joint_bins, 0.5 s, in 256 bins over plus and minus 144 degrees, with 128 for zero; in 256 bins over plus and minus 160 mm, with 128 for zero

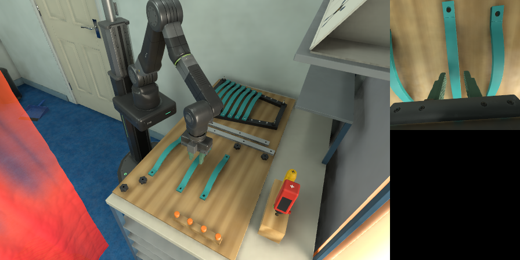R joints 6 45 78 0 57 66, 594 -125 63, 0 0 -100, 95 30 0, 34. Torso joints 484. Base. Camera 1010 -538 745, -53 52 -67, 69 72 1

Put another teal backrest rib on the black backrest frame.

128 130 129 128 126 128 79 128 128 128 128
